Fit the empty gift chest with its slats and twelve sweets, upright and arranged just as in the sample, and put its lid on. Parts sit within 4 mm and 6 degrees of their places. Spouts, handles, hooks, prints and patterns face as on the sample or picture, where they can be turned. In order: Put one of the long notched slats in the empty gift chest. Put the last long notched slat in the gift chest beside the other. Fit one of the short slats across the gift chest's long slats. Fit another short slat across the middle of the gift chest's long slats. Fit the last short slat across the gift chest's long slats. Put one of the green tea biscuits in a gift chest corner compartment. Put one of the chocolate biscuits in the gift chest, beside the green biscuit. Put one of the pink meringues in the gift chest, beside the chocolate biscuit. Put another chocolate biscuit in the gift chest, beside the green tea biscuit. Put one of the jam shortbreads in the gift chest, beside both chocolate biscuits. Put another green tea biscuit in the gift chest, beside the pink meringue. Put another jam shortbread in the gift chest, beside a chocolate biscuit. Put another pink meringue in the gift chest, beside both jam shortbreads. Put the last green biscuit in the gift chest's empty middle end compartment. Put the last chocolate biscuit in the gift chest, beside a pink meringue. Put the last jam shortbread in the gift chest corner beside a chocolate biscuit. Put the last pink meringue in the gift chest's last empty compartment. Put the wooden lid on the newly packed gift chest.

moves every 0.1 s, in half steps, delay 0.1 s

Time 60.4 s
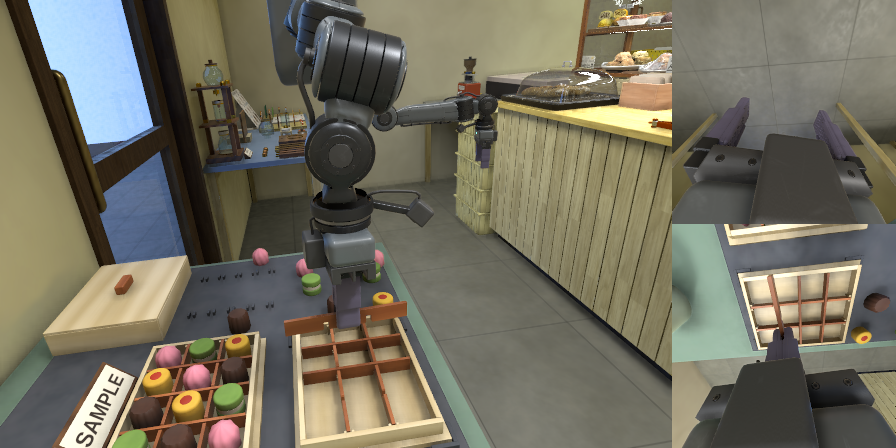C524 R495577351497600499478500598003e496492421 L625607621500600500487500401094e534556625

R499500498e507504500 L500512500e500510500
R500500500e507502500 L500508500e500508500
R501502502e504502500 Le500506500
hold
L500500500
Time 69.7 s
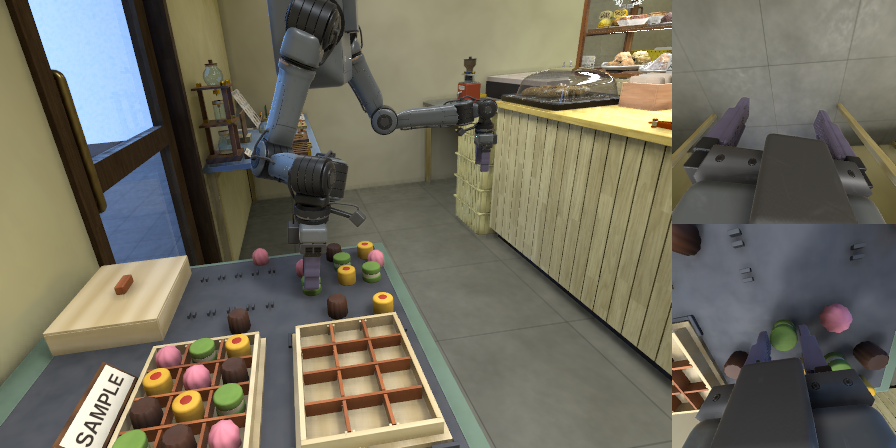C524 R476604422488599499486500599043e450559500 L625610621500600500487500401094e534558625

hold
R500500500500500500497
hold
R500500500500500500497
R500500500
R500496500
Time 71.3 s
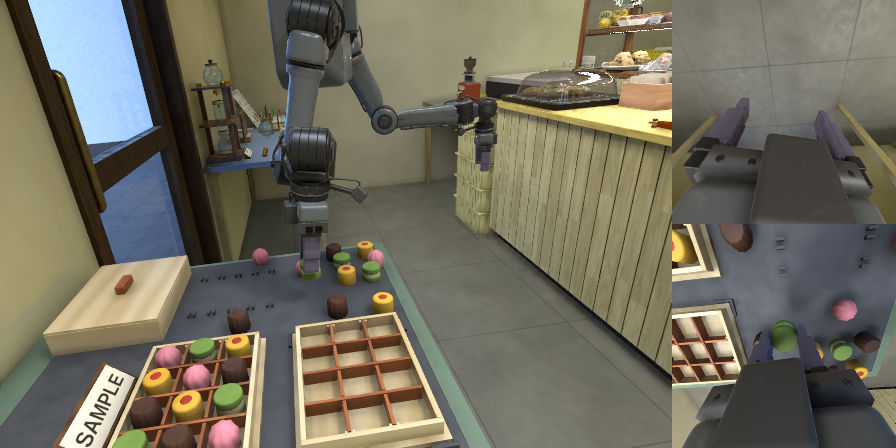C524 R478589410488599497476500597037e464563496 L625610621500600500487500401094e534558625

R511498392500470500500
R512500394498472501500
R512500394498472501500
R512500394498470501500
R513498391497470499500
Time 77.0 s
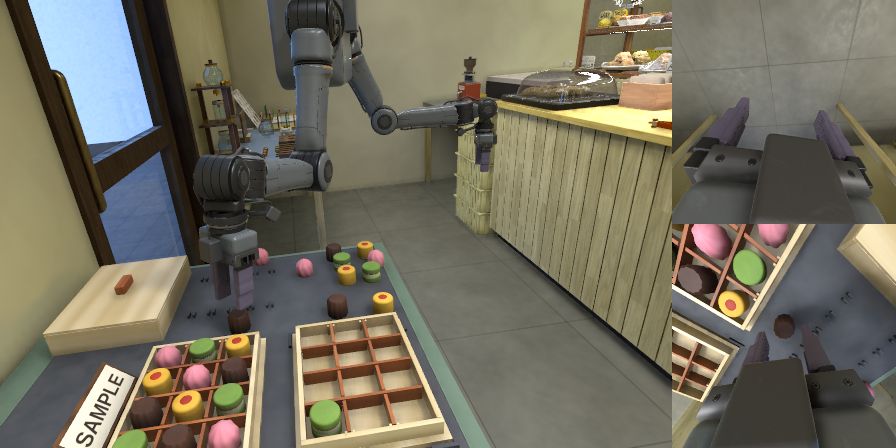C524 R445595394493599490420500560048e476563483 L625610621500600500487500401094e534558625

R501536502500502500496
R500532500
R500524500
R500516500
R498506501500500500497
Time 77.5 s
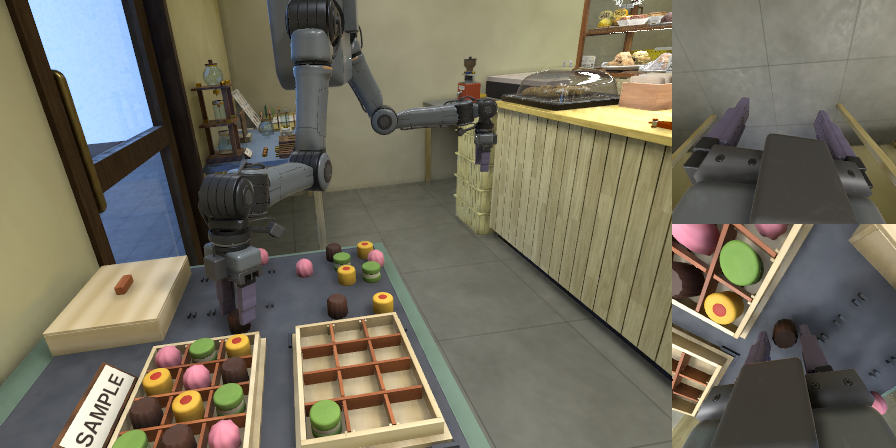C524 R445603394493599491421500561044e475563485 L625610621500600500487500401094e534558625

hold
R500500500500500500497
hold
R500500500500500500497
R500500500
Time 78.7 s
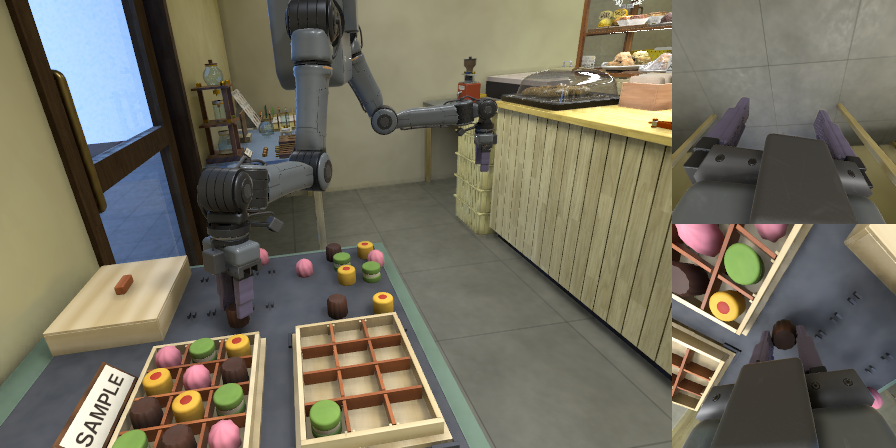C524 R445598394493599491421500561035e475563484 L625610621500600500487500401094e534558625

R549454449
R567484432
R574500425
R575500422
R575500422
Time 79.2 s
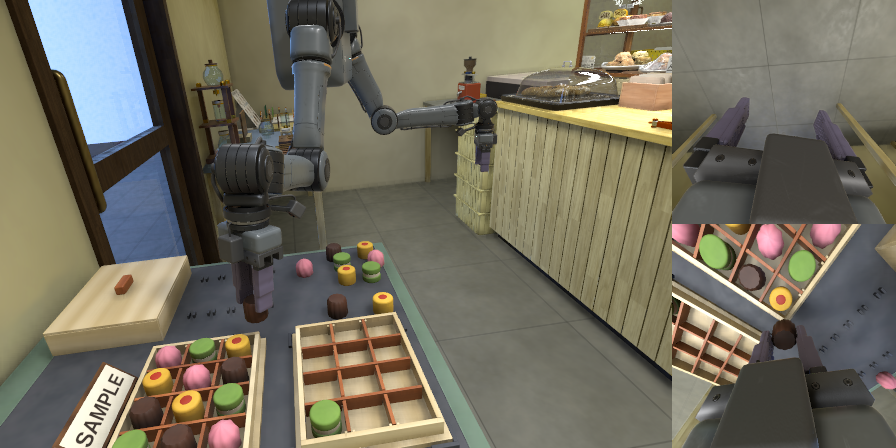C524 R459589380492599491421499561035e475559471 L625610621500600500487500401094e534558625

R575500422
R578500423
R578500423
R577500421
R575500422
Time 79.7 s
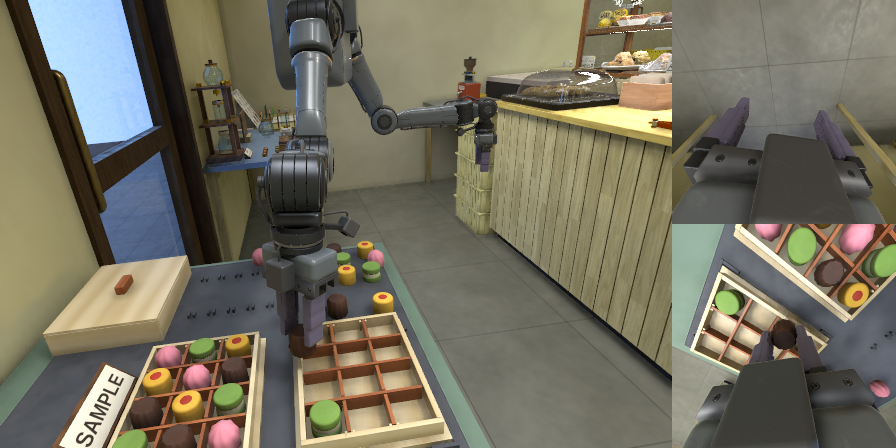C524 R480589359492599491421499561035e480549453 L625610621500600500487500401094e534558625

R571498427
R564500435
R547510454
R531516470
R515514487
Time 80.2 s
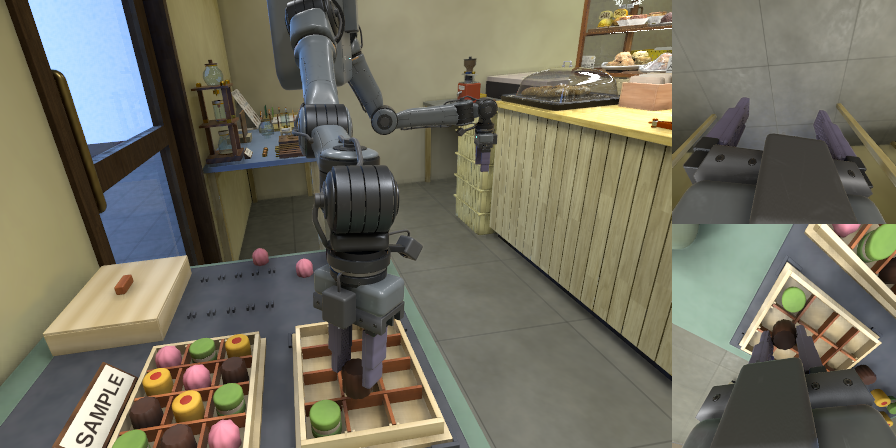C524 R498590341492599491421499561035e489531436 L625610621500600500487500401094e534558625

hold
hold
hold
hold
hold
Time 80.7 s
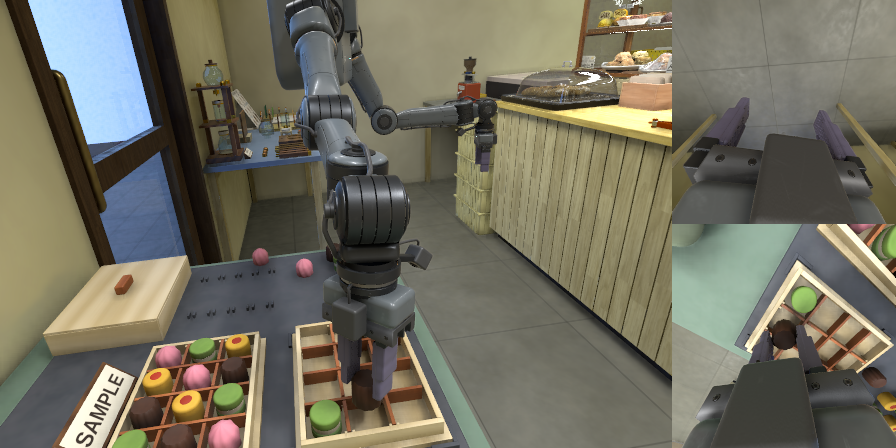C524 R500591339492599491421500561035e491528434 L625610621500600500487500401094e534558625

R500522500
R500544500
R500544500
R501532497
R501520497
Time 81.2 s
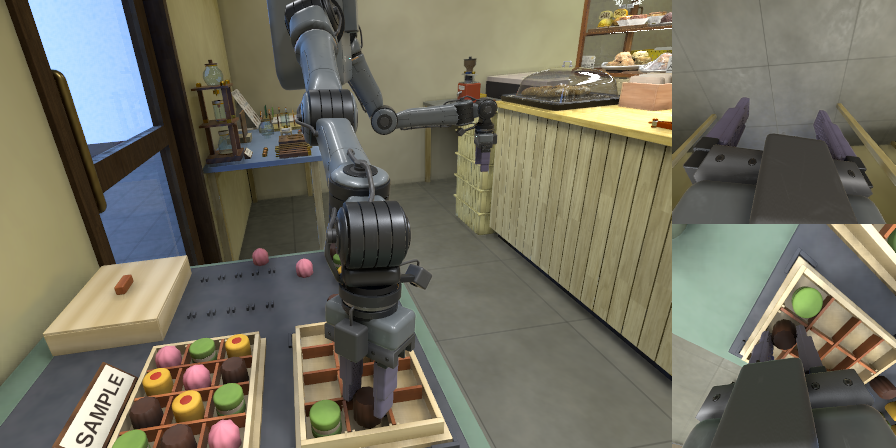C524 R500599339492599491421500561035e492525432 L625610621500600500487500401094e534558625

R500512500500500500513
hold
hold
hold
hold
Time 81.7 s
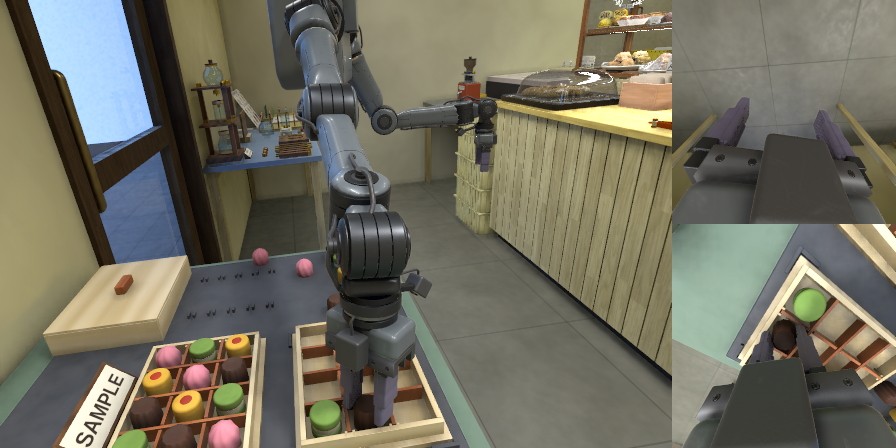C524 R499602339492599491421500561040e492523431 L625610621500600500487500401094e534558625

hold
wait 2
Re508500502
Re516496500
Re519488496
Re517480493
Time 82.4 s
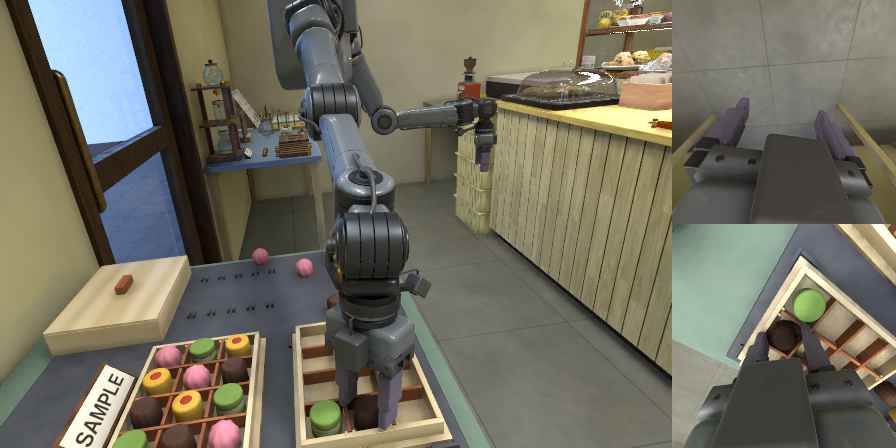C524 R499602339493599491421500561048e494523431 L625610621500600500487500401094e534559625

R498484501e513498502
R499462505e510526517
R494464526e501562538
R486478552e487586558
R481492571e472590567
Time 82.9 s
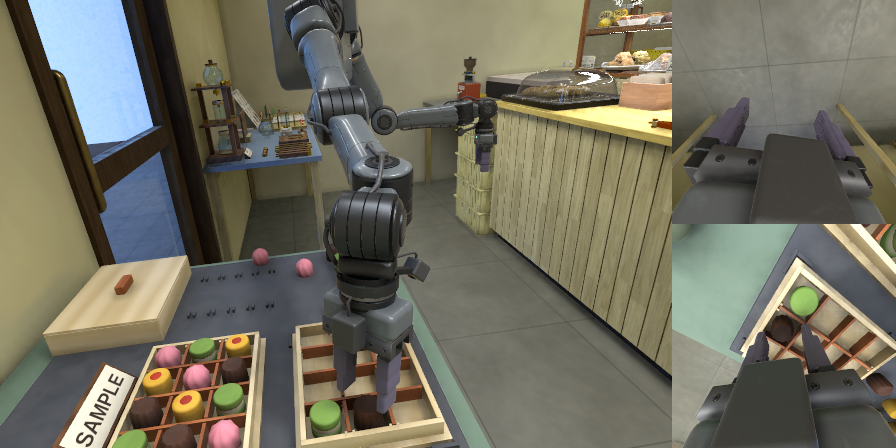C524 R499595341493599490421500561048e496527434 L625610621500600500487500401094e534559625

R476498586e457586573
R471500598
R469504606
R471504609
R471502609
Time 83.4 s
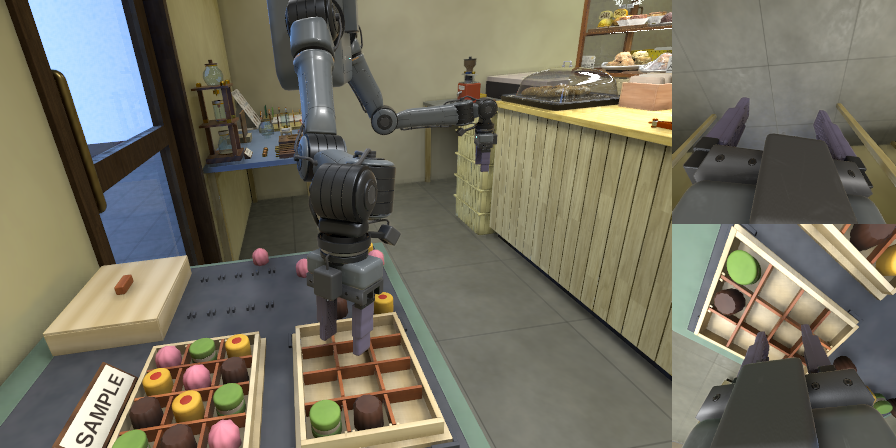C524 R492594365493599490421500561048e483550455 L625610621500600500487500401094e534559625

R468502609
R467504607
R470504608
R470502608
R468502609
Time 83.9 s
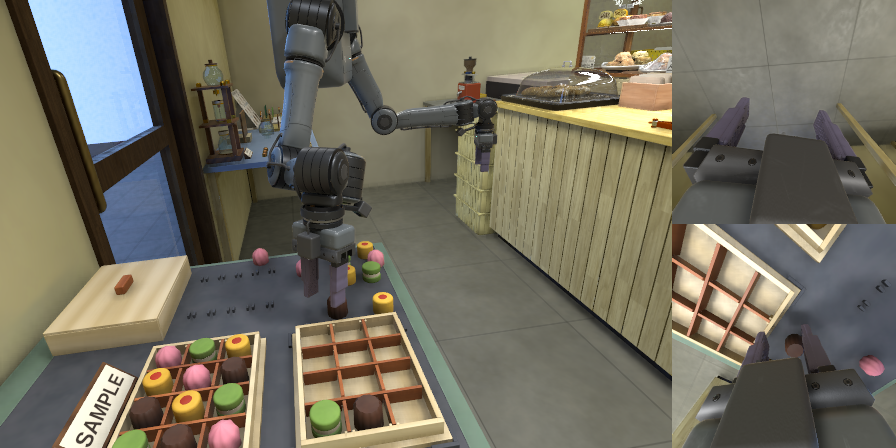C524 R484594394493599490421500561048e463559478 L625610621500600500487500401094e534559625

R468502609
R470502608
R470502608e451484600
R469502606e458478600
R473502594e470476591
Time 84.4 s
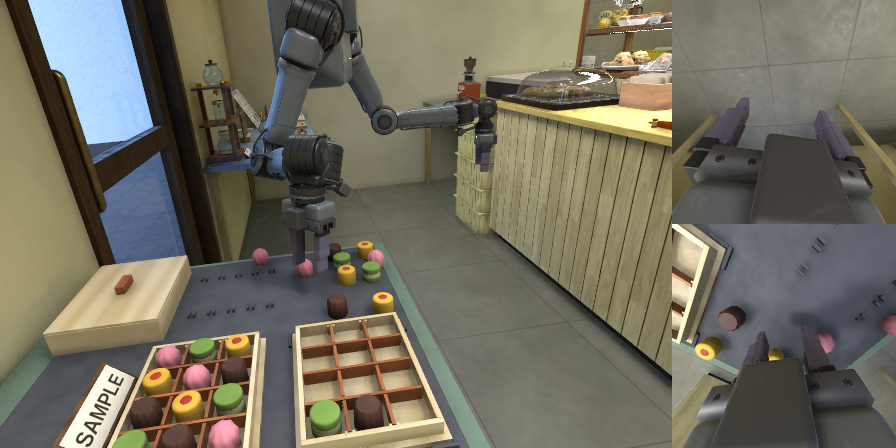C524 R476594423493599490421500561048e448558505 L625610621500600500487500401094e534558625

R481502575e474476571
R489502545500498500500e483482542
R493500516e493494516
R498500501e498500501
Re498500497
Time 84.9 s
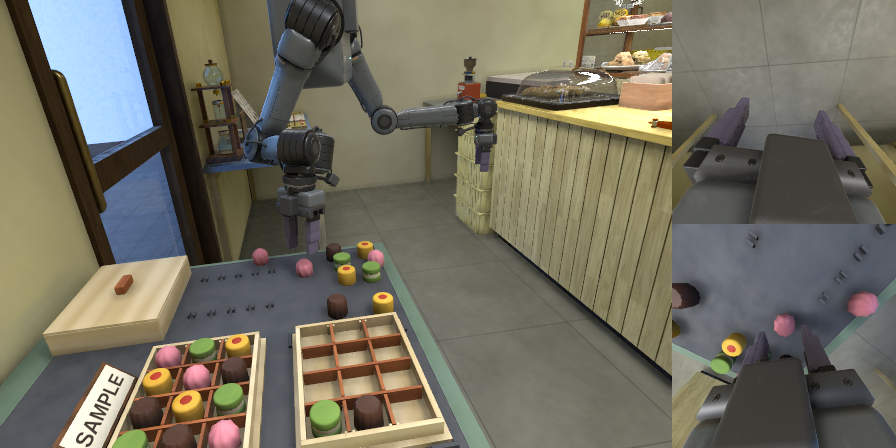C524 R471595440493599490420500560048e442553521 L625610621500600500487500401094e534558625

hold
hold
R500510500
R500524500500500500497
R501534502e518508503
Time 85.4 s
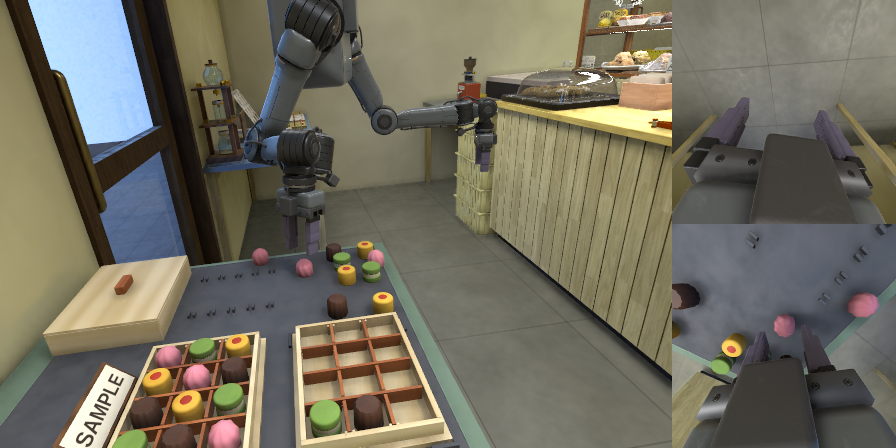C524 R471596440493599490420500560048e443554521 L625610621500600500487500401094e534558625

R501534502e512508497
R500528500e509506495
R500518500500500500497e506504494
R500508500e501502495
R499502498500500500497e499500498
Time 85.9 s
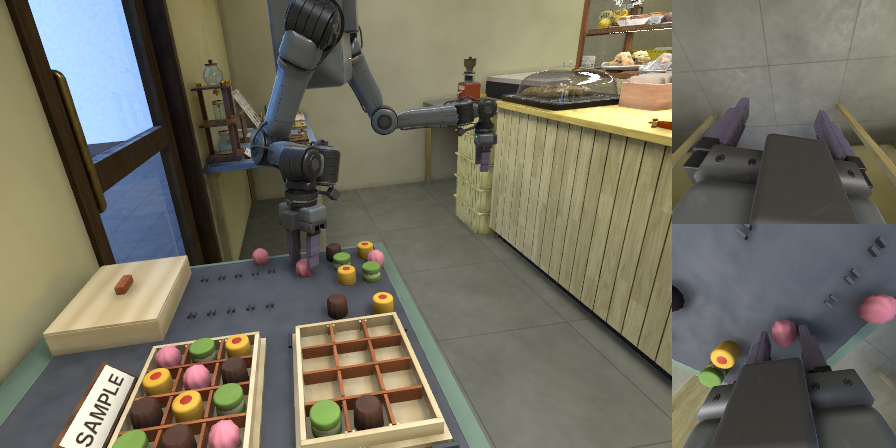C524 R471603440493599490420500560042e446556521 L625610621500600500487500401094e534558625

R499500498e499500498
R500500500500502500497
hold
R500500500500500500497
hold
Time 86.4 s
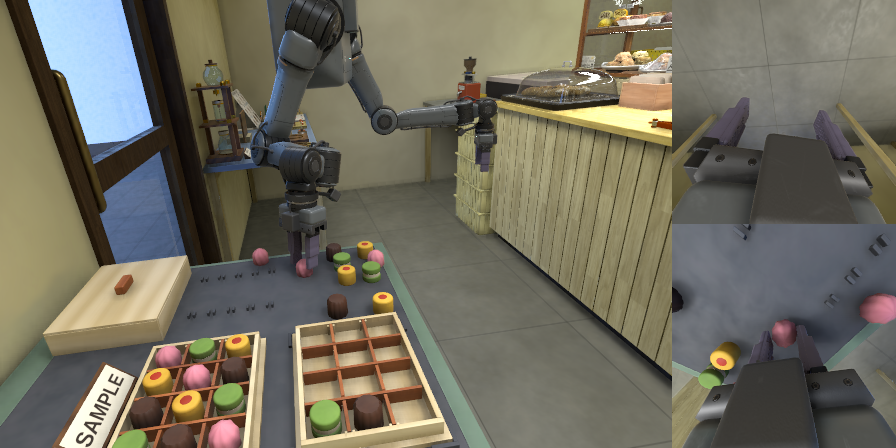C524 R471604440493599490421500561036e446556521 L625610621500600500487500401094e534558625

R500500500500500500497
hold
hold
R500484500
R499462498
R503440489
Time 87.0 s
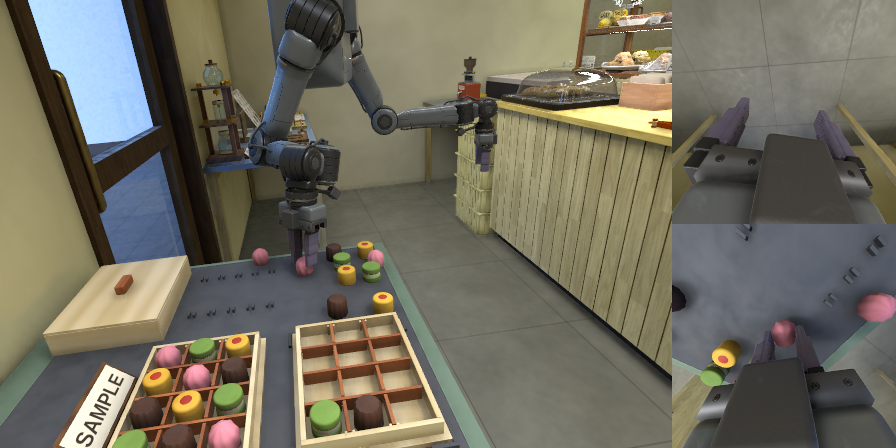C524 R471601440493599490420500561032e445555520 L625610621500600500487500401094e534558625

R509428476
R522444450
R534476423
R541496407
R541500403
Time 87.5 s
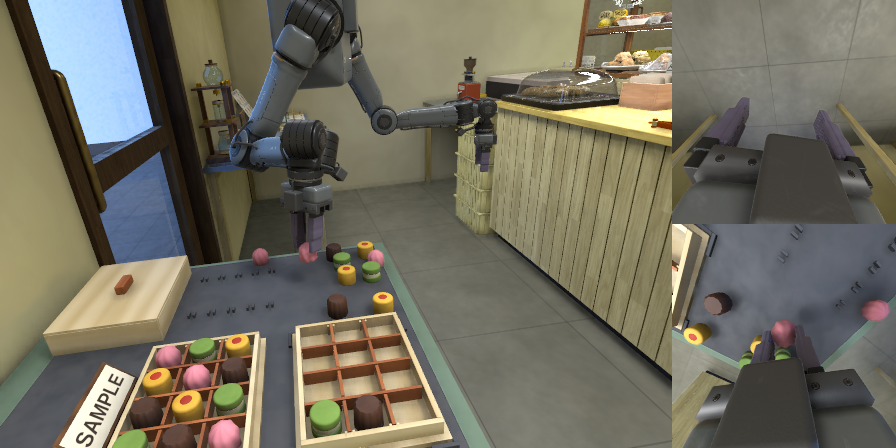C524 R476589427493599490420500561032e438552504 L625610621500600500487500401094e534558625

R539500404e560520417
R542500404e565516421
R542500404
R539500404
R539500404
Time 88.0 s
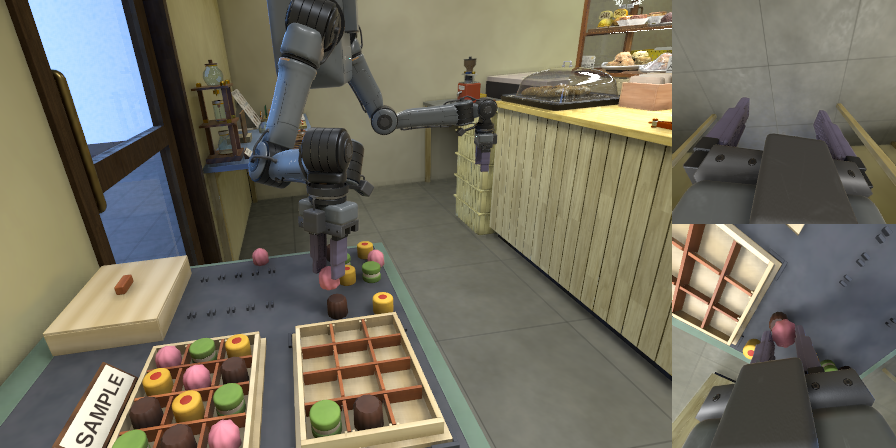C524 R488589400493599491421500561032e454557480 L625610621500600500487500401094e534559625

R540500405
R540500405
R540500405
R542500404
R542500404
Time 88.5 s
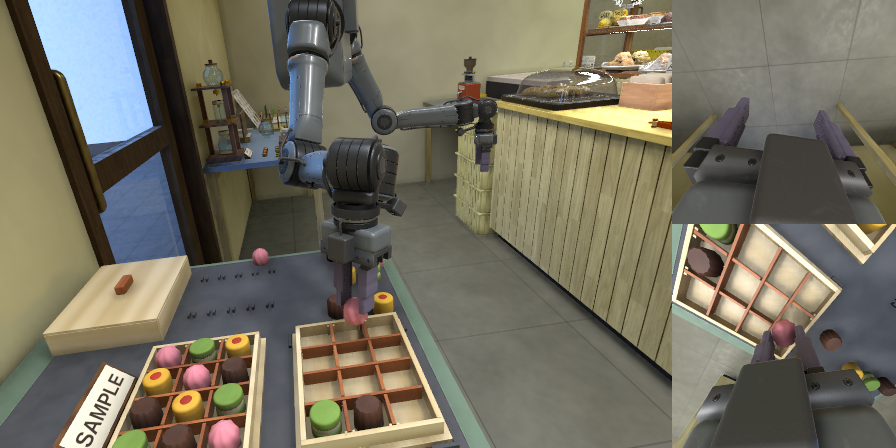C524 R499589374493599491421500561032e475553460 L625610621500600500487500401094e534559625

R542500404
R542500404
R539502411
R535502420
R527508438
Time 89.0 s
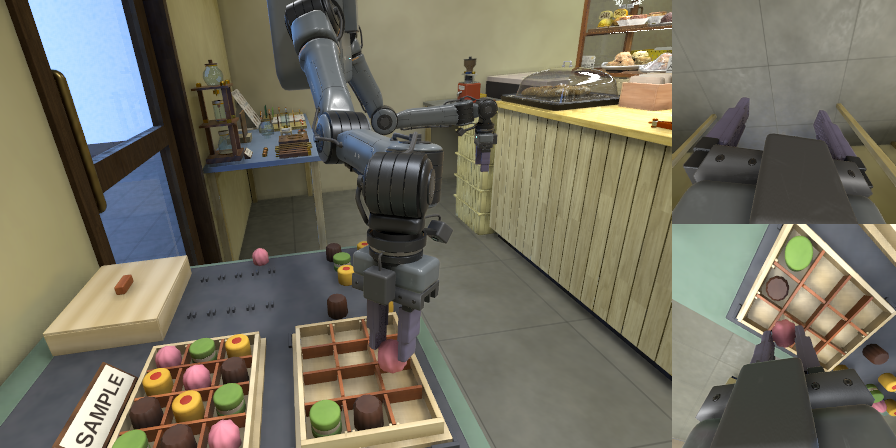C524 R510589349493599491421500561032e497537441 L625610621500600500487500401094e534559625

R519516457
R510516478
R505508493
hold
hold
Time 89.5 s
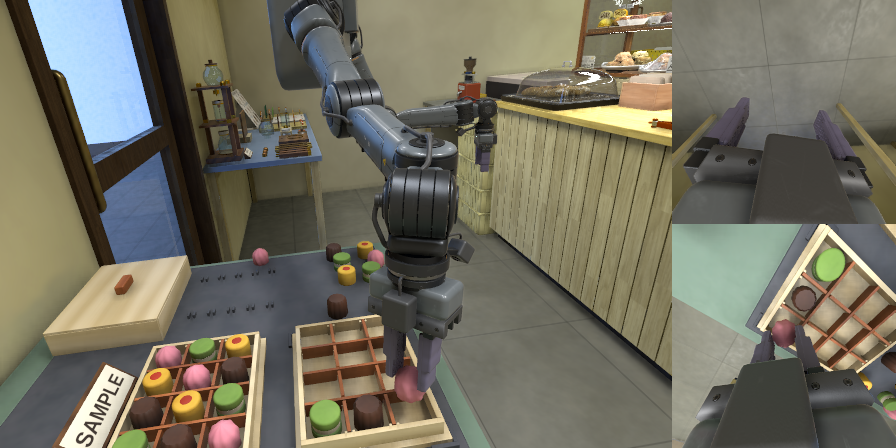C524 R513591341493599491421500561032e503522433 L625610621500600500487500401094e534559625

R500524500
R500544500
R502544499
R502532499
R501520497
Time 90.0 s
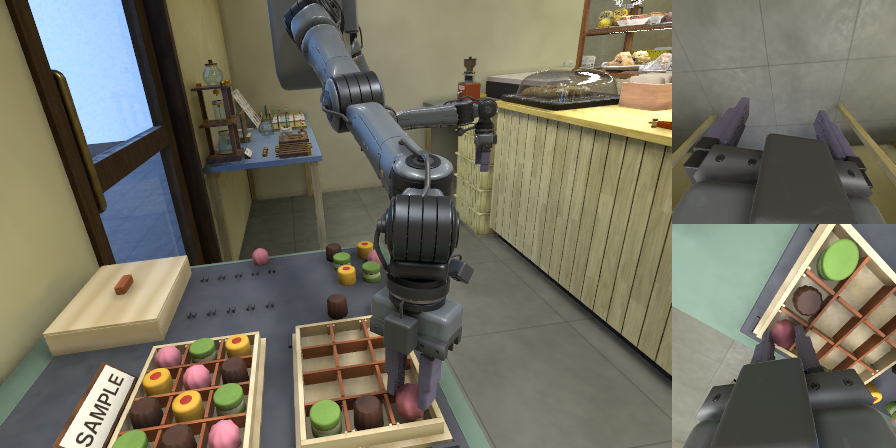C524 R513599341493599491421500561032e503519431 L625610621500600500487500401094e534559625

R500512500500500500516
R500504500
R500502500
hold
hold
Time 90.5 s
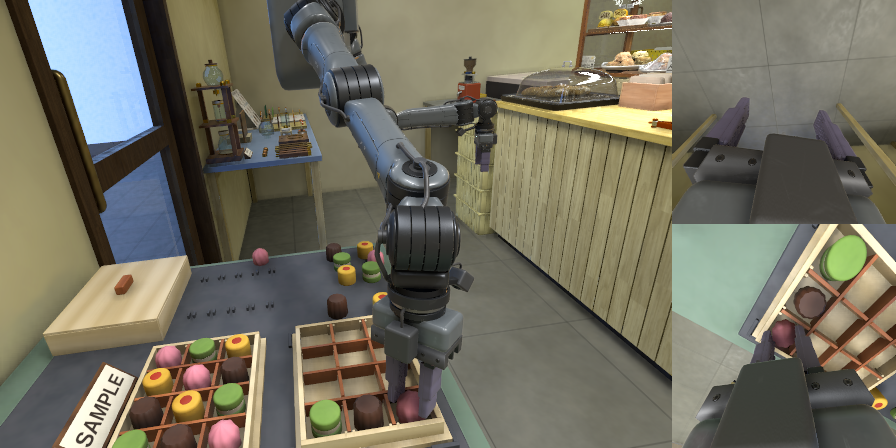C524 R513602341493599490421500561032e503517430 L625610621500600500487500401094e534559625

hold
hold
hold
R500496500
R498478501
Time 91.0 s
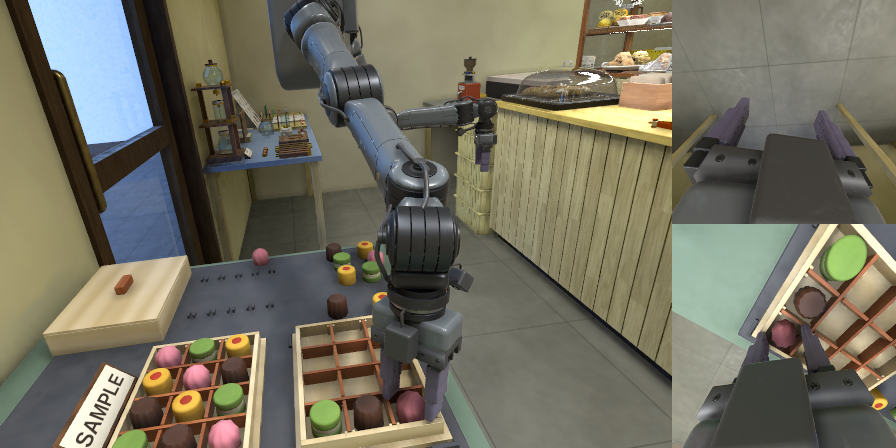C524 R513602341493599490421500561048e503517430 L625610621500600500487500401094e534559625

R496460509
R488466532
R479484556
R472496572
R467498583
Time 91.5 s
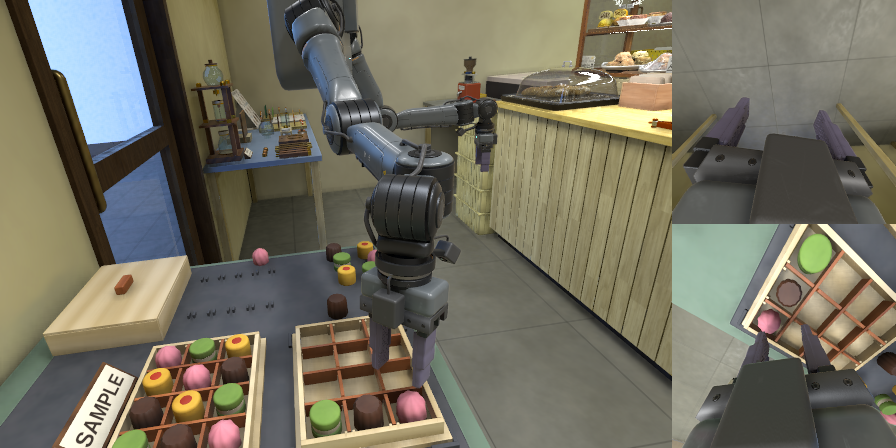C524 R510595349493599490421501561048e502531438 L625610621500600500487500401094e534559625

R463500593
R461504601
R461504601
R461502601
R460502599
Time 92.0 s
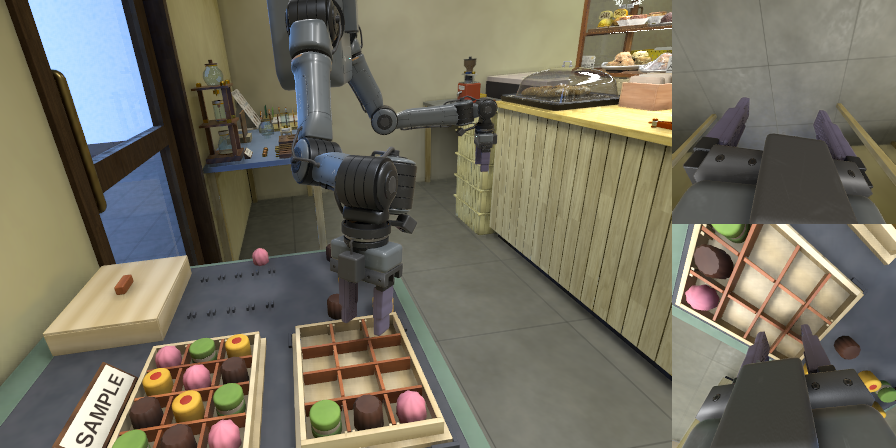C524 R500594375493599490420501561048e482552457 L625610621500600500487500401094e534559625

R458504600
R464504597
R469502582e439510567
R475502561e461508557
R487502533
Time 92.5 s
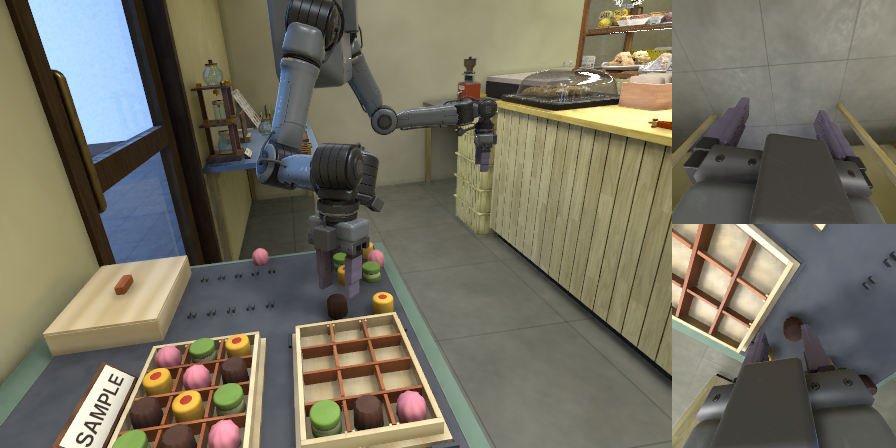C524 R490595399493599490420501561048e459557475 L625610621500600500487500401094e534558625

hold
hold
hold
R502514499
R502528499500498500497
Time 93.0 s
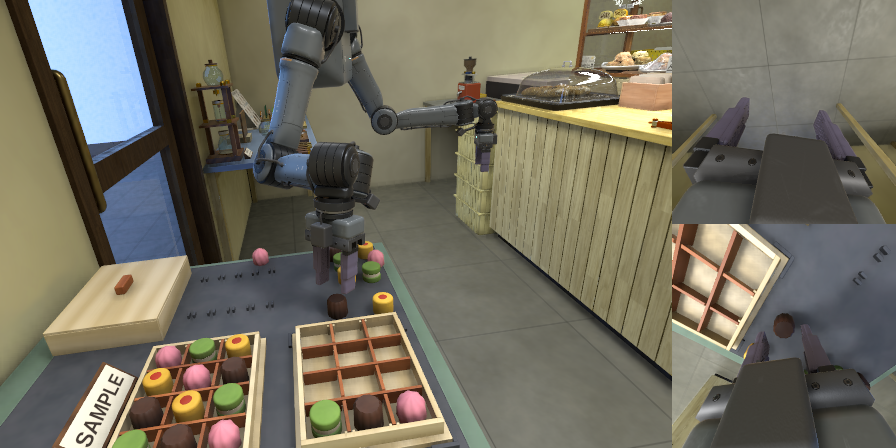C524 R489595402493599490421500561048e457558479 L625610621500600500487500401094e534558625

R501536502
R500534500
R500524500
R500514500
R498508501500500500497
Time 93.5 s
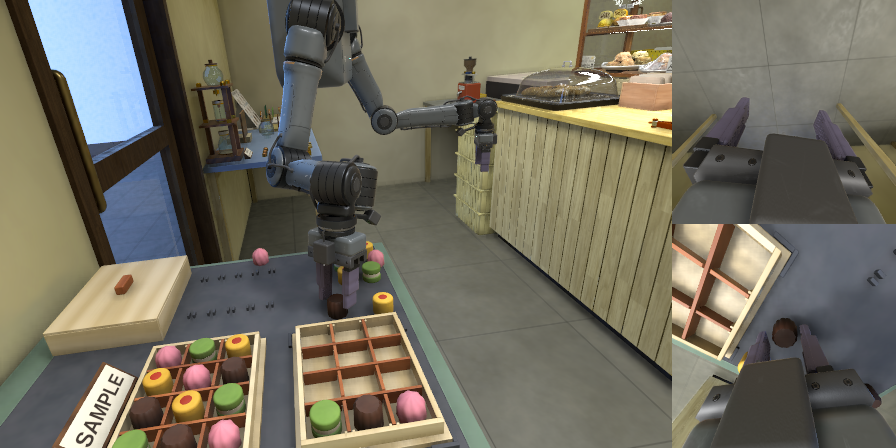C524 R489603402493599490420500560045e463560483 L625610621500600500487500401094e534558625

hold
R500498500500500500497
hold
R499500498500500500497
hold
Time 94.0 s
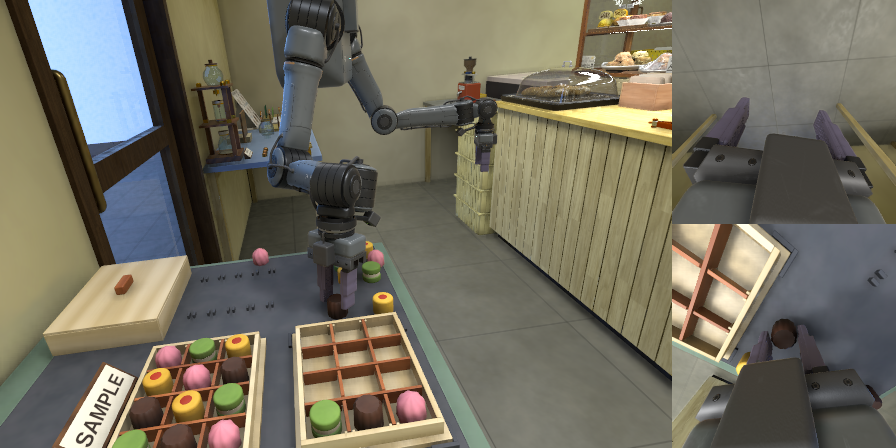C524 R489604402493599490420500560036e464561483 L625610621500600500487500401094e534558625

R500500500500500500497
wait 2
R500496500
R500478500
R501456497
R498436485
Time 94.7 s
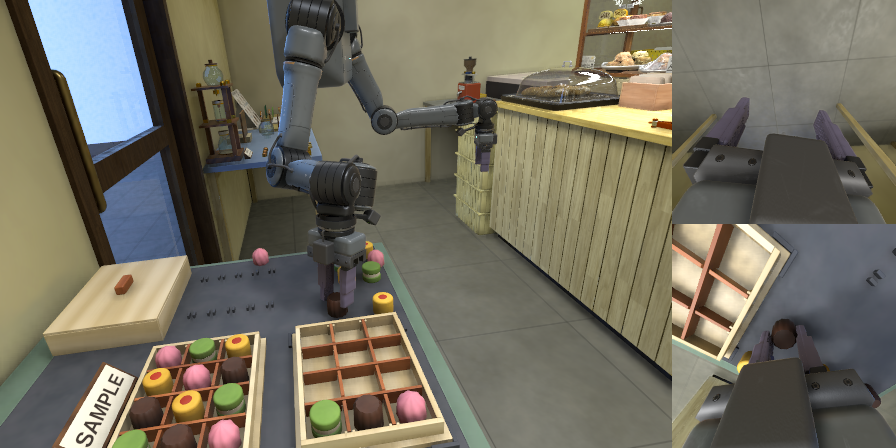C524 R489602402493599490420500560035e462560482 L625610621500600500487500401094e534558625

R496428465
R494452434e519488450
R492484410e557496446
R492500398e568490438
R488500396e567478432
